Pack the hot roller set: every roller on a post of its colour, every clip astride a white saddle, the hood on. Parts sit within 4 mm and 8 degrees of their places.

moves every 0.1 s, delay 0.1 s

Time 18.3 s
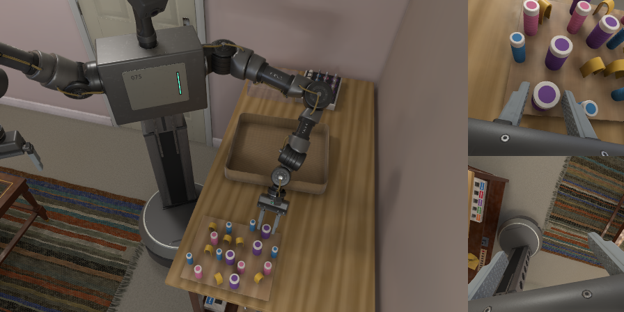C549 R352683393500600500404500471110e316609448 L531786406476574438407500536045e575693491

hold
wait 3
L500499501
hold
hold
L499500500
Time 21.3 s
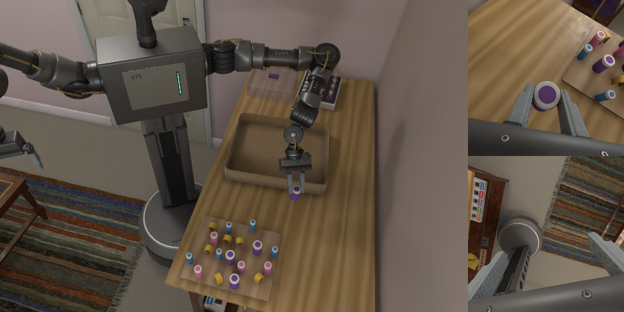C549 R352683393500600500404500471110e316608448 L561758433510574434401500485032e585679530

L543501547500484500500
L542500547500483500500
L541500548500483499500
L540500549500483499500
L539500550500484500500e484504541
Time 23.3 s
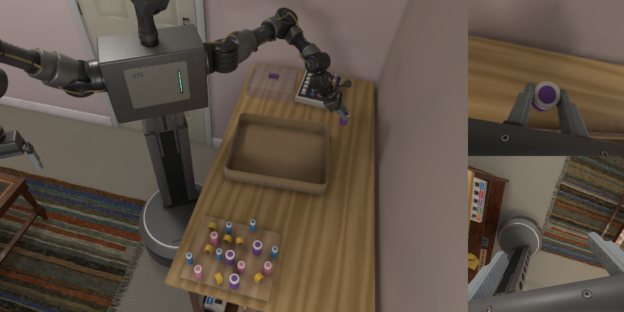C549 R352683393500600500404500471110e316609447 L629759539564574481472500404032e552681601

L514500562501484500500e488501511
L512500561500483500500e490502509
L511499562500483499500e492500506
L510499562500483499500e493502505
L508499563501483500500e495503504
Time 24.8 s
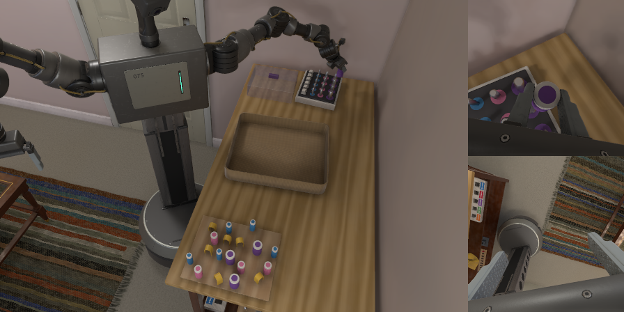C549 R352683394500600500404500471110e316610447 L644759632556575536554500416032e545683606

L500504523501493500500
L499503511
L498501503
hold
hold
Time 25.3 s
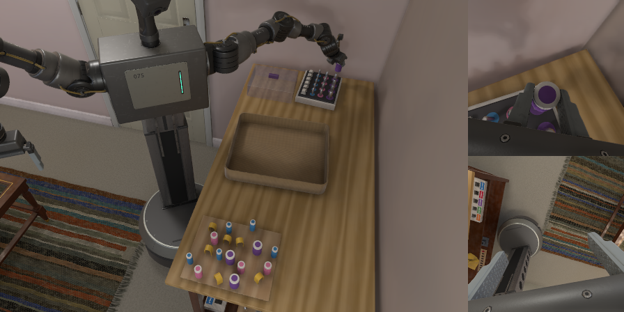C549 R352683394500600500404500471110e316609447 L645761644552574542563500423032e549686603

hold
L498500499500499500500
L497500498
L497500497
hold
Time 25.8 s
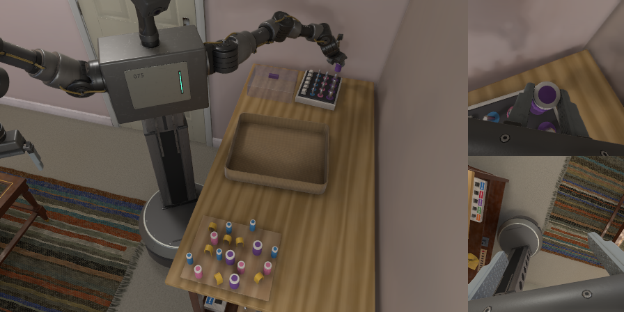C549 R352683394500600500404500471110e316609447 L644761644551574543564500423032e549686603

L497499499
hold
hold
hold
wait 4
L498506500
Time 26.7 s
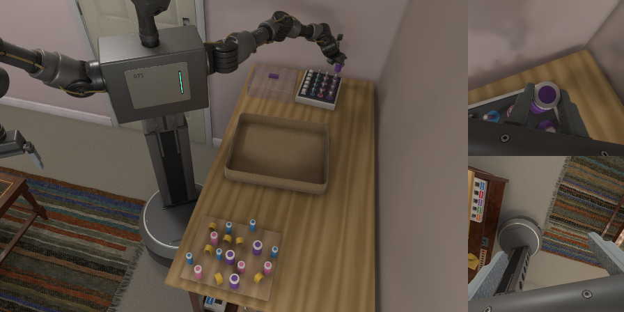C549 R352683394500600500404500471110e317609447 L644761644551574543564500423032e549686603

L498513500
L498518500
L497520500
L498523500
L497526499
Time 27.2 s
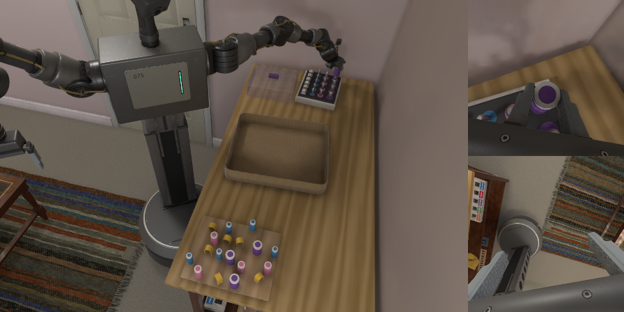C549 R352683394500600500404500471110e317609447 L644768644551574543564500423032e550691601

L498521498
L497514499
L497506499
hold
hold
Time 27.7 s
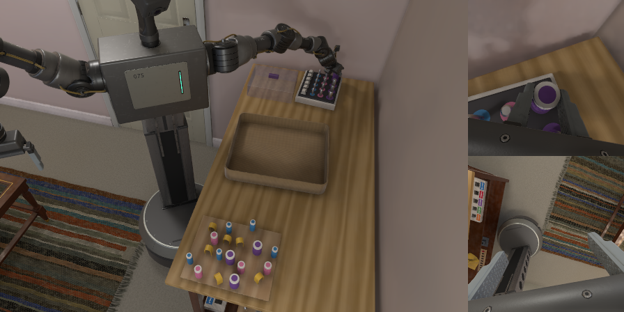C549 R352683394500600500404500471110e317609447 L644776644552574543564500423032e552698598

hold
hold
hold
L496500499
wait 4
L497500499500500500513
hold
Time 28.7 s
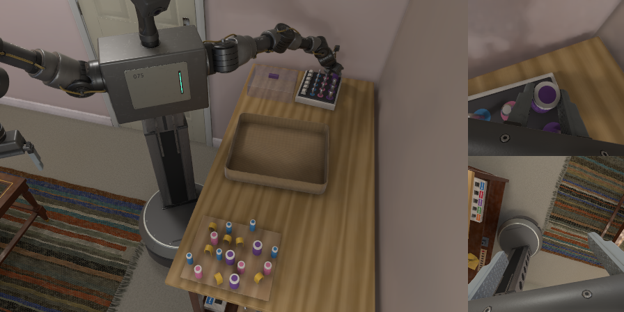C549 R352683394500600500404500471110e317609447 L644776644552574543564500423032e551698598

hold
hold
hold
hold
L497495499
L497488499
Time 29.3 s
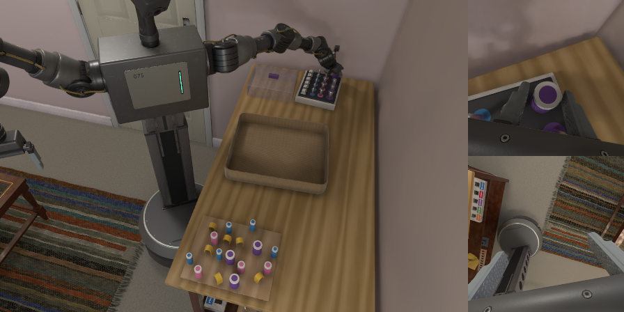C549 R352683394500600500404500471110e317609447 L644777644552574543564500423045e551698599

L497481499
L497475499
L496476491500502500500
L494483479499505501500
L492491464499508501500
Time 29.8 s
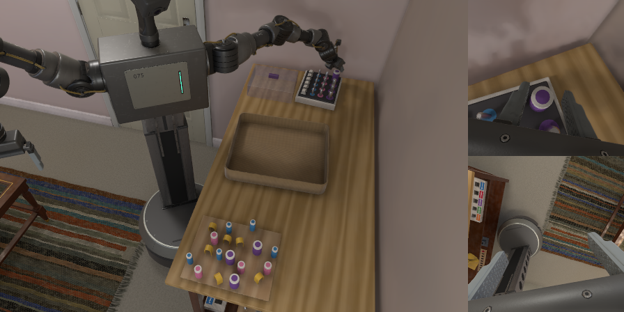C549 R352683394500600500404500471110e317609447 L643767642552574542563500422045e549690602

L490496451499510501500e489495509
L488499442499511501500e487498509
L487500438499512501500
L487501438499513501500
L487500438499513501500
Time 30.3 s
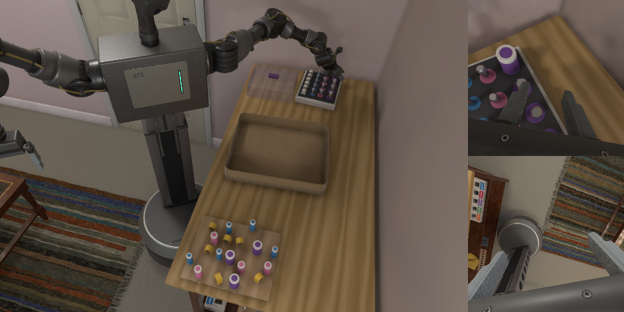C549 R352683394500600500404500471110e316609447 L638765616557576531547500412045e542685608

L487500438499513501500e503500498
L486501439499512501500e506503495
L486501439499512501500e509503493
L485500439500513502500e512501492
L484500439500513502500e513503492
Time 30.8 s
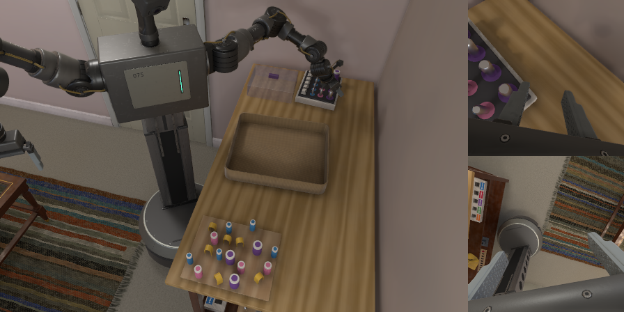C549 R352683394500600500404500471110e316609447 L632765586561577518528500404045e542684608

L483500439499512501500
L482500439499512501500
L482500440500512502500e521502485
L481500440500513502500
L480500439499513501500
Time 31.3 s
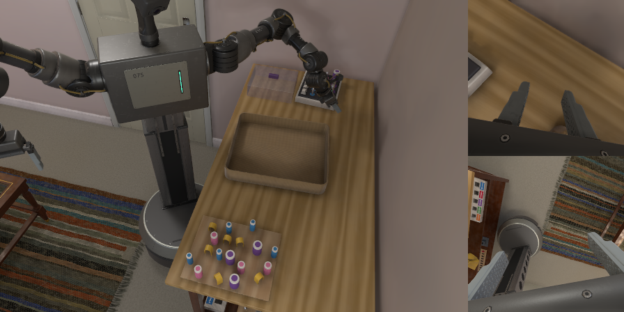C549 R352683394500600500404500471110e316609447 L624765555562579504506500400045e548684604

L479501441500512501500e525502479
L477500441500512502500e526503473
L476500441500512502500e528501471
L476499441500513502500e528499469
L475500442500513501500e527498464
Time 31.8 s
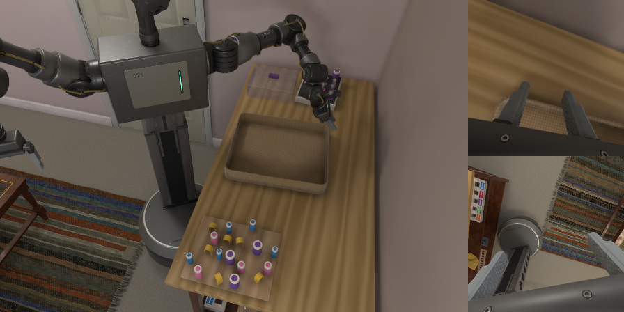C549 R352683394500600500404500471110e316609447 L614766526560580491485500401045e561684592

L474500442500513501500e527497460
L472500444500512501500e526497457
L471499443501512502500e527496451
L470499444501512502500e525495448
L469499444500512501500
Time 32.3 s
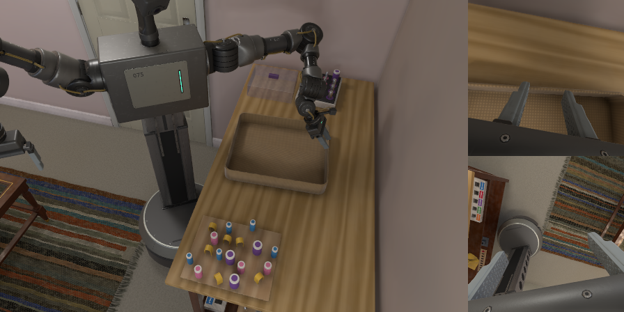C549 R352683394500600500404500471110e316609447 L601766497555581479464500407045e575682571

L468501446500512501500
L467499446501513501500
L466499447501513502500
L464499447501512502500
L464500449500512501500
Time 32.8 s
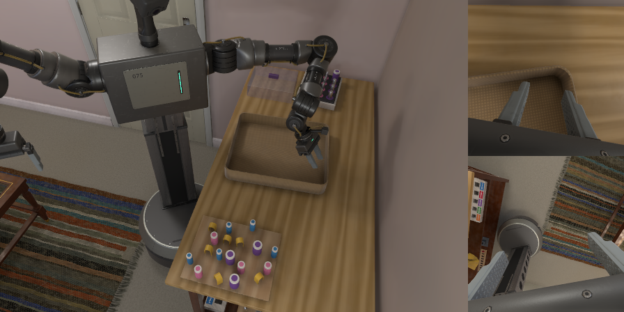C549 R352683393500600500404500471110e316609447 L586766470547583469445500417045e584680541

L464500451500512501500e499494441
L465500453500512501500
L465499452501513501500
L463500453501513501500
L461500451501513501500
